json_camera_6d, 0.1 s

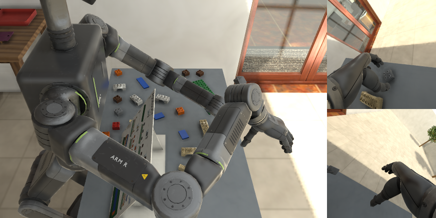R 300 102 828, 0 73 68, 100 -1 1, 96, tips 15 -12 123, 21 106 124, 4 106 125, -13 107 122, -28 104 102. L 288 95 1188, 0 73 69, -76 45 -47, 62, tips 15 -8 124, 24 -85 125, 6 -85 125, -10 -40 66, -21 -39 60. Base. Camera 1688, 0 -73 -69
{"right": {"position": [0.300, 0.102, 0.828], "rotation": [-0.016, -0.684, 0.729, 1.000, -0.009, 0.013], "gripper": 0.096, "thumb": [0.015, -0.012, 0.123], "index": [0.021, 0.106, 0.124], "middle": [0.004, 0.106, 0.125], "ring": [-0.013, 0.107, 0.122], "little": [-0.028, 0.104, 0.102]}, "left": {"position": [0.288, 0.095, 1.188], "rotation": [0.651, 0.523, -0.550, -0.759, 0.446, -0.474], "gripper": 0.062, "thumb": [0.015, -0.008, 0.124], "index": [0.024, -0.085, 0.125], "middle": [0.006, -0.085, 0.125], "ring": [-0.010, -0.040, 0.066], "little": [-0.021, -0.039, 0.060]}, "base": [0.000, 0.000, 0.000]}

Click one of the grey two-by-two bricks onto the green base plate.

{"right": {"position": [0.300, 0.103, 0.828], "rotation": [-0.016, -0.684, 0.729, 1.000, -0.008, 0.014], "gripper": 0.096, "thumb": [0.015, -0.012, 0.123], "index": [0.021, 0.106, 0.124], "middle": [0.004, 0.106, 0.125], "ring": [-0.013, 0.107, 0.122], "little": [-0.028, 0.104, 0.102]}, "left": {"position": [0.287, 0.100, 1.191], "rotation": [0.651, 0.523, -0.550, -0.759, 0.446, -0.474], "gripper": 0.054, "thumb": [0.015, -0.014, 0.124], "index": [0.024, -0.079, 0.125], "middle": [0.006, -0.079, 0.125], "ring": [-0.010, -0.040, 0.065], "little": [-0.021, -0.039, 0.060]}, "base": [0.000, 0.000, 0.000]}
